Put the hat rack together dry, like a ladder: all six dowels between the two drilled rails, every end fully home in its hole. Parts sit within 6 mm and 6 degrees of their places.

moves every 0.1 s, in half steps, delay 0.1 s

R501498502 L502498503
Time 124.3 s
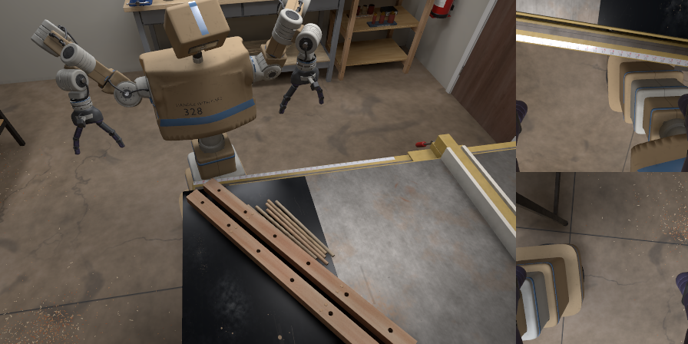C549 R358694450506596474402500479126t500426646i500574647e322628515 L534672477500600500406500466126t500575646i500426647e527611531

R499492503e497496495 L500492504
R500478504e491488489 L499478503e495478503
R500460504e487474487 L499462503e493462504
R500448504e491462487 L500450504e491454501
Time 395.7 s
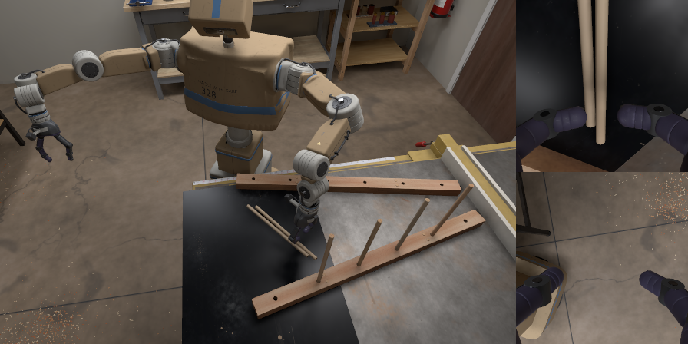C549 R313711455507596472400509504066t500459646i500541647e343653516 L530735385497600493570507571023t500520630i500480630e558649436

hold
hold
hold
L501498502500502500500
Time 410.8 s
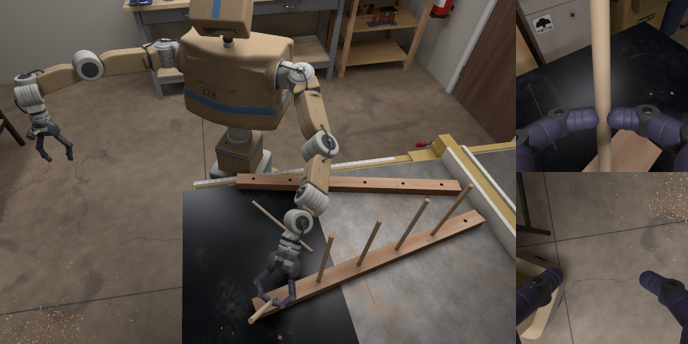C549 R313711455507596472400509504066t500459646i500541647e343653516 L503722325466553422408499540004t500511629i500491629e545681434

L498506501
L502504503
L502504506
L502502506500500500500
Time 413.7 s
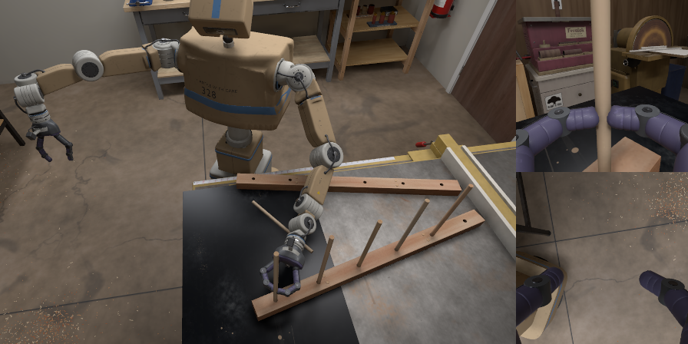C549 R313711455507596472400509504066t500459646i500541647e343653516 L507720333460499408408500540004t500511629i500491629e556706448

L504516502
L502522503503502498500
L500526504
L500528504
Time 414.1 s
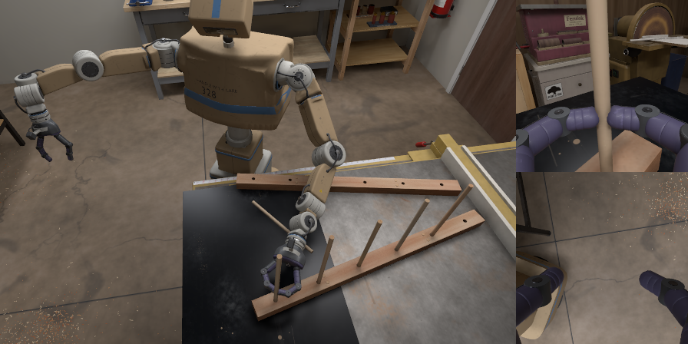C549 R313711455507596472400509504066t500459646i500541647e343653516 L507721333460506408408499540004t500511629i500491629e557705448

L502530503
L502530503
L503530505
L503530505
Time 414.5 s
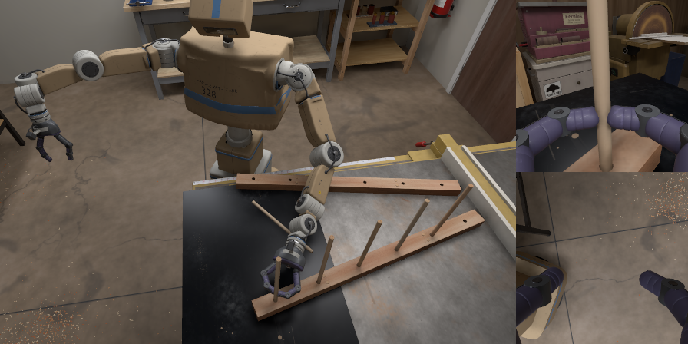C549 R313711455507596472400509504066t500459646i500541647e343653516 L507724333460506409408500540004t500511629i500491629e556705448

L502532506
L502534506t500483488i500527479
hold
hold
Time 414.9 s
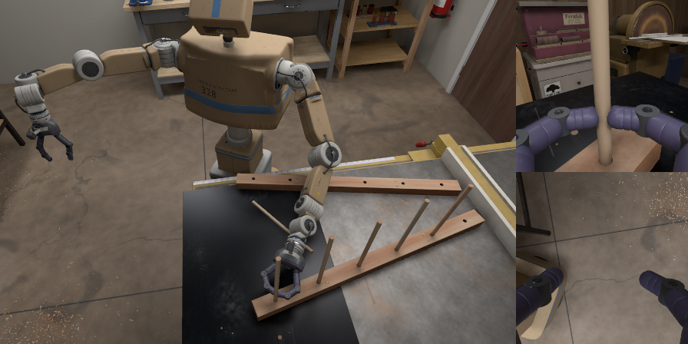C549 R313711456507596471400509504066t500459646i500541647e343653516 L507726333460505409408500540004t500511629i500491630e554706448

hold
L502520503506500498500
L502510503508500497500
L502500503e512490497
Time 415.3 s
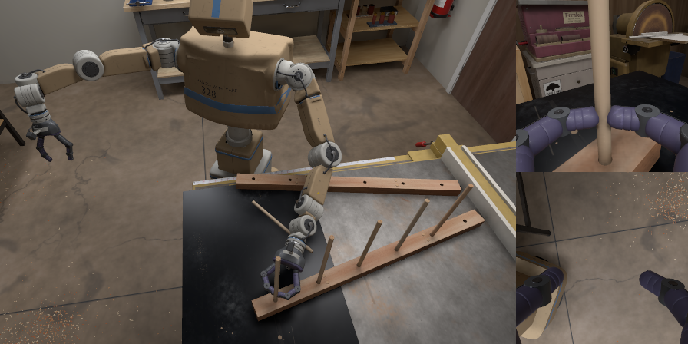C549 R313711455507596472400509504066t500459646i500541647e343653515 L507726333460506409408499540004t500511629i500491630e554706448

L502492503503498498500
hold
L503492505500500500500
hold
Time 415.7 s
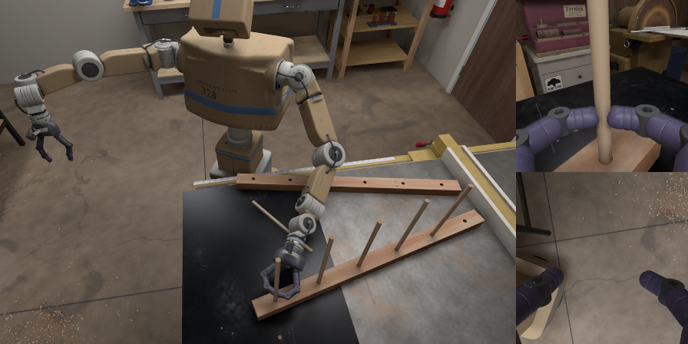C549 R313711455507596472400509503066t500459646i500541647e343653516 L507726333461509408408499539004t500512629i500491630e557705448

hold
L502496503t500486491i500521485
L501500502t500495497i500508495
L501504502t500501500i500499500
L500508504t500503500i500497500
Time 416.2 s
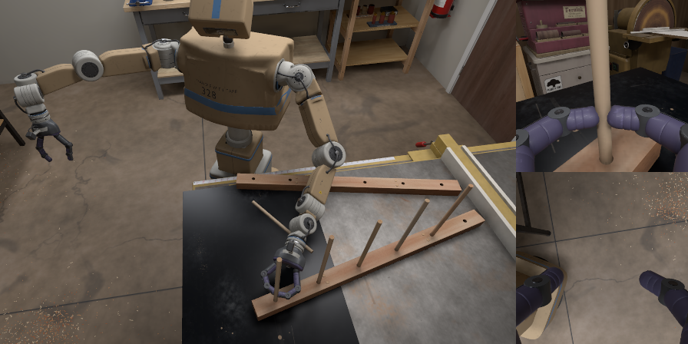C549 R313711455507596472400509504066t500459646i500541647e343653516 L507726333461509408408499540005t500512629i500491630e557705448

L503508508t500505500i500495500
L505502511t500509502i500490500
L511492521t500506501
L513486532t500503500i500495500
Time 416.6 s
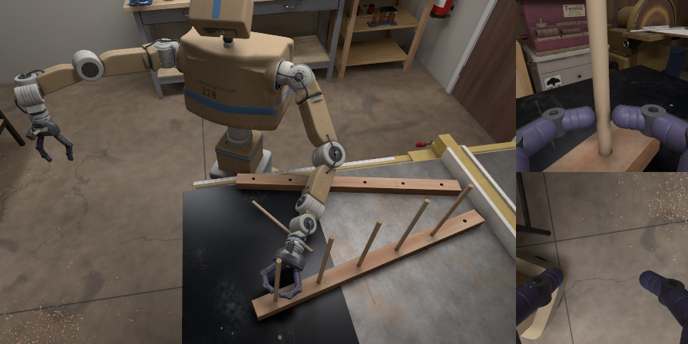C549 R313711455507596472400509504066t500459646i500541647e343653516 L508727334461509409408499539016t500517630i500485630e558705449

L517480537
L514476534
L511480524
L507486515
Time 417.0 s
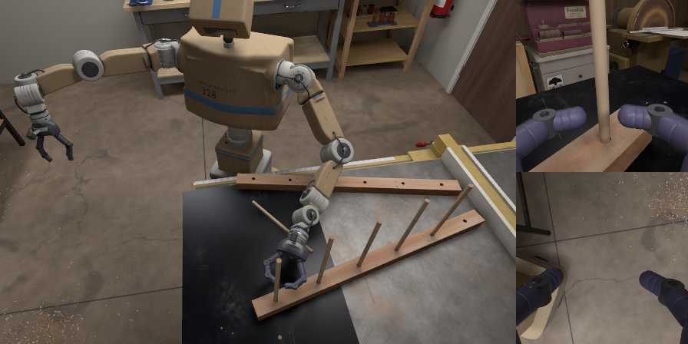C549 R313711455507596472400509504066t500459646i500541647e343653516 L510724341461509408408499539024t500520630i500480630e566705453

hold
hold
L502496503
hold
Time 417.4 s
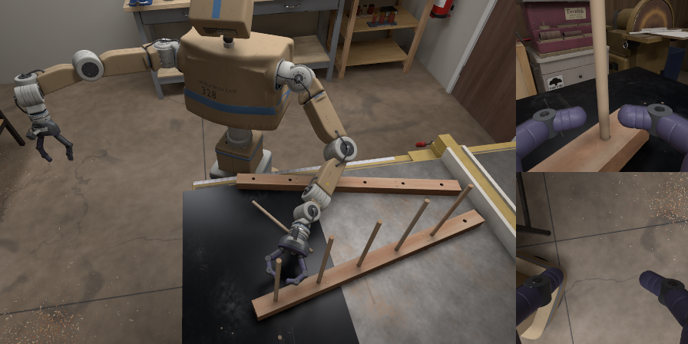C549 R313711455507596472400509504066t500459646i500541647e343653516 L511723342461509409408499540024t500520630i500480630e568705454

hold
L501498502
hold
L500496504501502497500
L500492507505504492500
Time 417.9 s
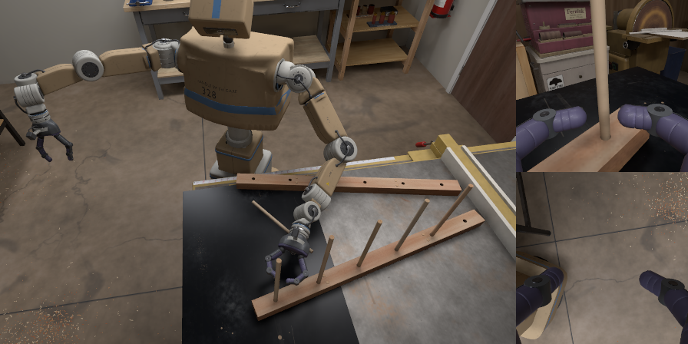C549 R313711455507596472400509504066t500459646i500541647e343653516 L511723342460509409408500540024t500520630i500480630e569705454

L499486510506510484500
L496482517511516476500
L496478524514522467500
L495474529518528458500
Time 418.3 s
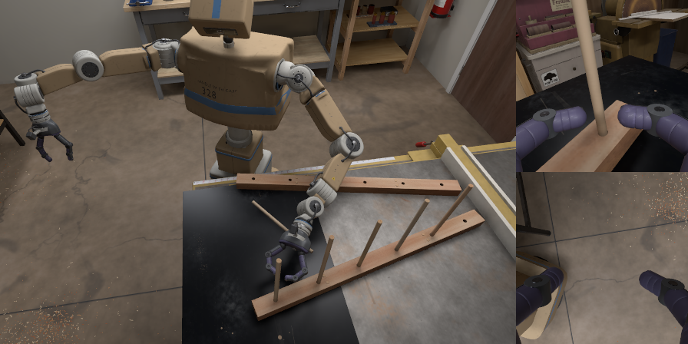C549 R313711455507596472400509504066t500459646i500541647e343653516 L510721345455520413412509547024t500520630i500480630e573700453

L496474531517532453500e516428473
L498474530517534453500e504428469
L499478532517536453500
L499482532516536454500
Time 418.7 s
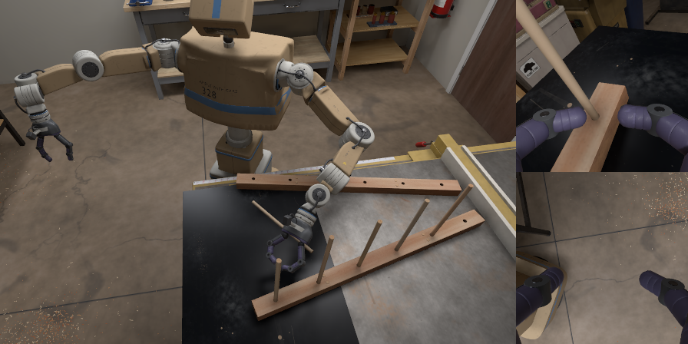C549 R313711455507596472400509504066t500459646i500541647e343653516 L509717351448546428432529567024t500520630i500480630e578686449

L500484533513538454500
L500490533513538454500
L502496537514540455500
L505502537514540455500
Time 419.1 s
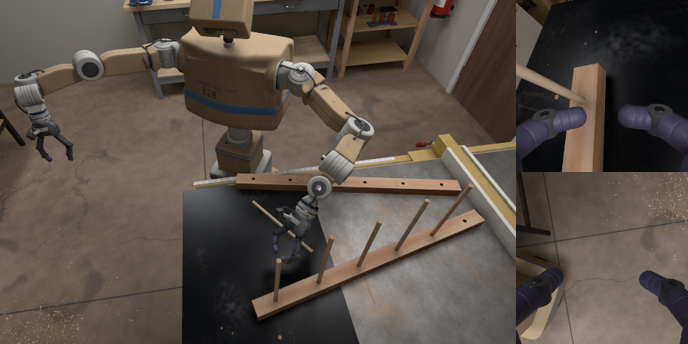C549 R313711455507596472400509504066t500459646i500541647e343653516 L509715358450569447464539585024t500520630i500480630e573675443

L510512541513540454500
L514520544513538454500
L518530546513540454500e445452474
L524540549514540455500e452452481
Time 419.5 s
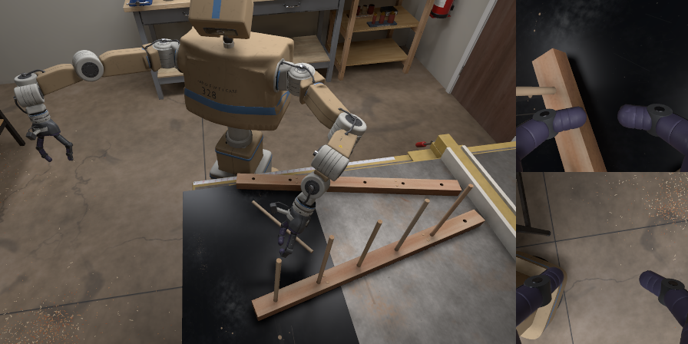C549 R313711455507596472400509504066t500459646i500541647e343653516 L512719367463587467502537593024t500520630i500480630e564666437

Re502500499 L530542550513540458500e458460487
L533546555513542458500e460470490
L534544557512544459500e467474493
L532538558511546462500e471468495
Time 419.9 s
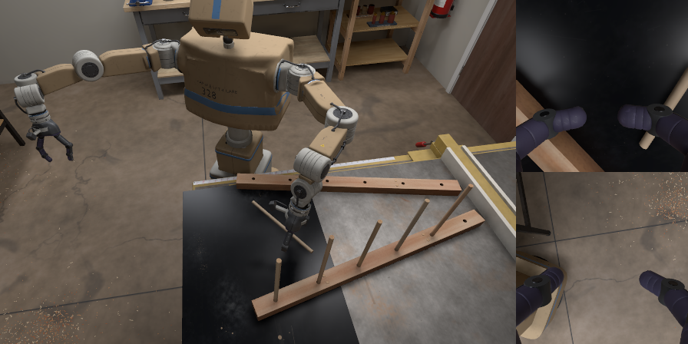C549 R313711455507596472400509504066t500459646i500541647e343653516 L519729377484597483539522590024t500520630i500480630e558658435

L528532555510544467500e473474496
L526520548510538475500e476478496
L519512538509532480500e479482497
L513508527506522487500e479486497
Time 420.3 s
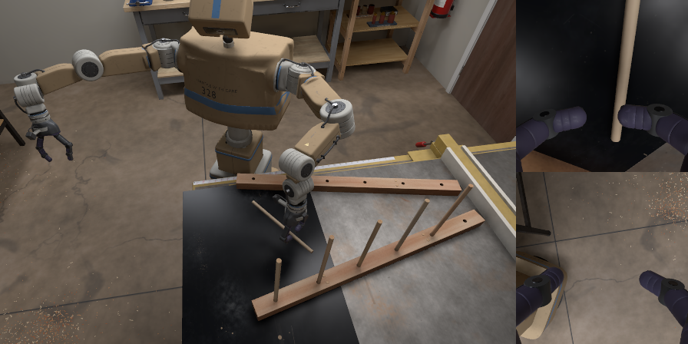C549 R313711455507596472400509504066t500459646i500541647e343652516 L525735387502600492567505574024t500520630i500480630e555652434

L506504517503512493500e485490498
Le489498498
hold
hold
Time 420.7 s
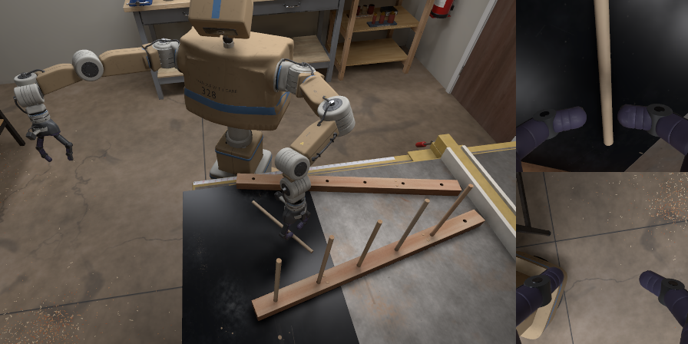C549 R313711455507596472400509504066t500459646i500541647e343653516 L526736390506600494573500568024t500520630i500480630e553649435

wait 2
L502508503
L504520502
L505534504
L504542502500498500500t500495500i500505500
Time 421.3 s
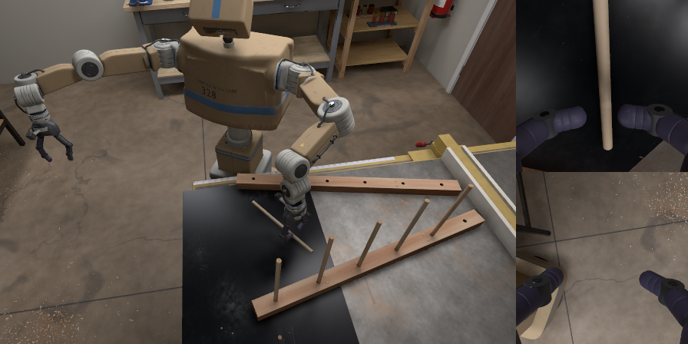C549 R313711455507596472400509504066t500459646i500541647e343653516 L526739390506600494573500568024t500520630i500480630e553651434

L503538505
L502526503t500495500i500505500
L502514503i500505500
L501506502t500498500i500505500
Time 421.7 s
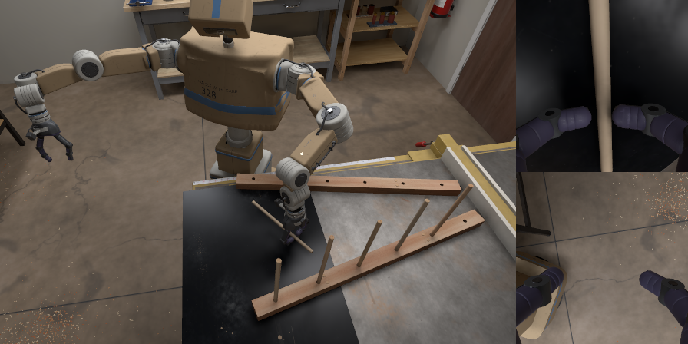C549 R313711455507596472400509504066t500459646i500541647e343653516 L526746390506600494572500569015t500516630i500484630e553655433

Lt500498500i500505500
Lt500497500i500505500
Lt500498498i500505497
Lt500491494i500515490
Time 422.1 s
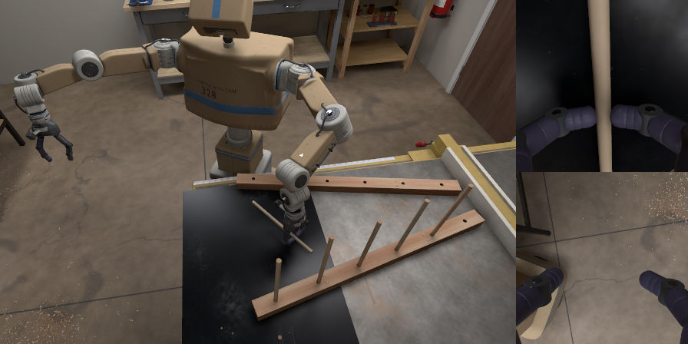C549 R313711455507596472400509504066t500459646i500541647e343653516 L526747390506600494572500569008t500514630i500489631e553656433

L502496503t500484488i500524480
L502494503t500483488i500526480
Lt500482488
L501494502t500483489i500526481
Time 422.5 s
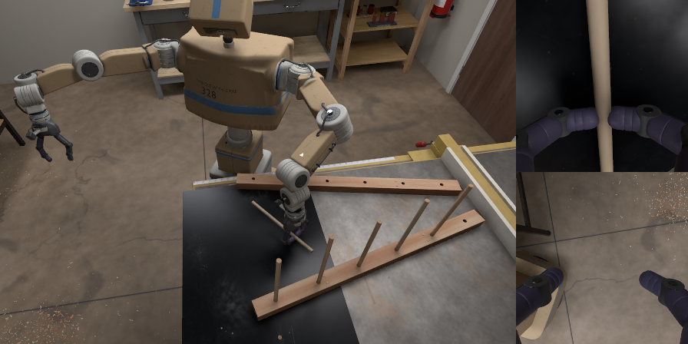C549 R313711455507596472400509504066t500459646i500541647e343653516 L526747390506600494572500569005t500512628i500491629e553656433

L501496502i500526480
hold
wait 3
L503496501
hold
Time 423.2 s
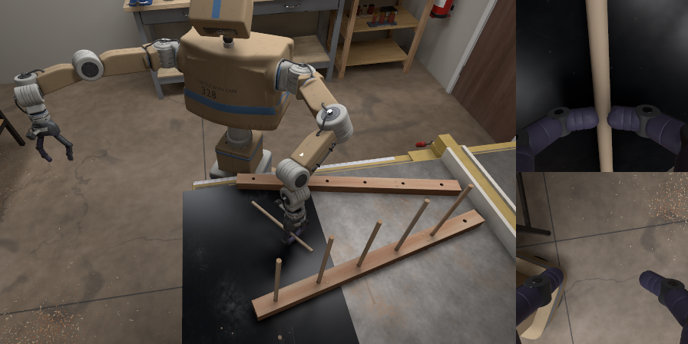C549 R313711455507596472400509504066t500459646i500541647e343653516 L526747390506600494572500569004t500512628i500491629e553655433

hold
hold
L502492503
L500484504
L500466504498500501500
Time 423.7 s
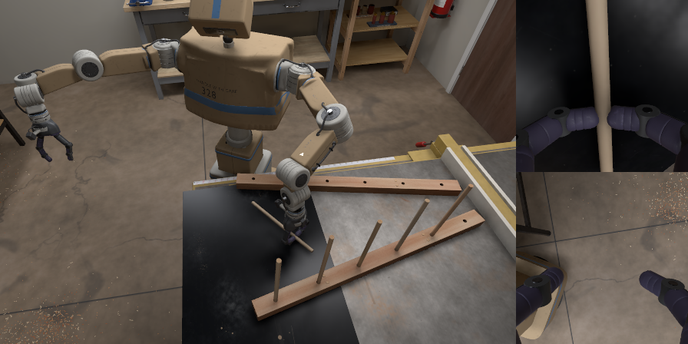C549 R313711455507596472400509504066t500459646i500541647e343653516 L526746390506600494572500569004t500512628i500491629e553655433

L498450504498498504500
L494436502496492512500
L488430500493486523500
L481432496490480537500
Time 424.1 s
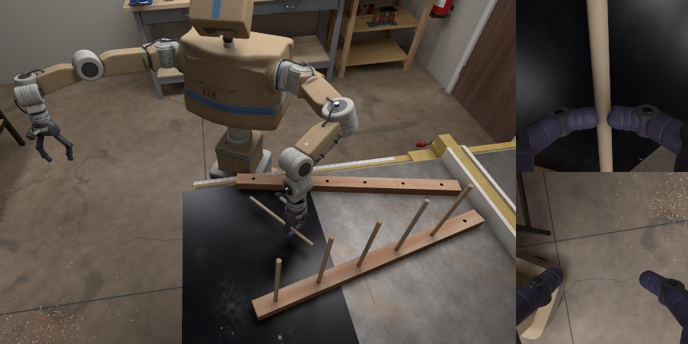C549 R313711455507596472400509504066t500459646i500541647e343653516 L525735390500600491570506572004t500512628i500491629e556651435

L477442491491474546500e567494531
L476446485493468552500e565506532
L475452480496466553500
L478460476498468549500
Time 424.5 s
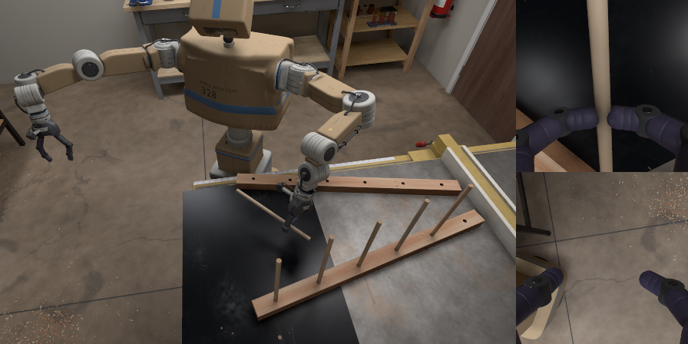C549 R313711455507596472400509504066t500459646i500541647e343653516 L520725388475595484552528581004t500512628i500491629e571649442

L482468476501472542500
L488478481503478531500
L494486487504486521500
L497492495500492512500
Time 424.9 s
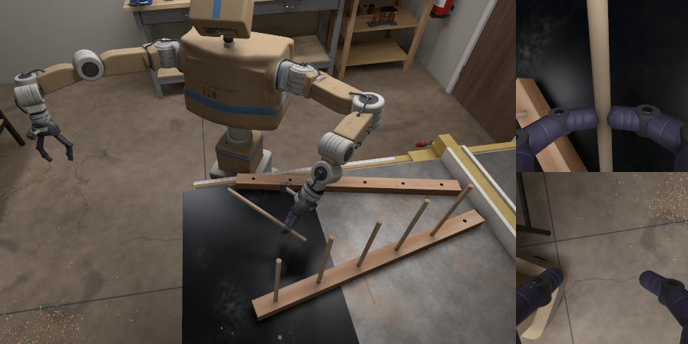C549 R313711455507596472400509504066t500459646i500541647e343653516 L515717382451584476522539590004t500512628i500491629e579654446

hold
hold
B500501501
B498508509
